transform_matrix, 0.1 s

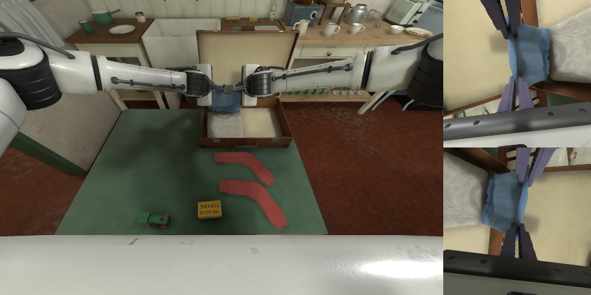R 722 -74 184, 81 15 -57, 57 0 82, 7. L 723 36 185, 81 -16 -56, -57 0 -82, 7. Base. Head 0 55. Camera 142 0 560, 57 0 -82, 0 -100 0
right matrix: -0.125 0.572 0.811 0.722 0.989 0.003 0.150 -0.074 0.083 0.820 -0.566 0.184; gripper: 0.007
left matrix: -0.129 -0.570 0.812 0.723 -0.988 0.001 -0.156 0.036 0.089 -0.822 -0.563 0.185; gripper: 0.007
base: 0.000 0.000 0.000
head: 0.000 0.960

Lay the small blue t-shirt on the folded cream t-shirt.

right matrix: -0.125 0.568 0.813 0.712 0.989 0.003 0.150 -0.074 0.083 0.823 -0.562 0.179; gripper: 0.006
left matrix: -0.129 -0.569 0.812 0.713 -0.988 0.001 -0.156 0.036 0.088 -0.822 -0.562 0.180; gripper: 0.006
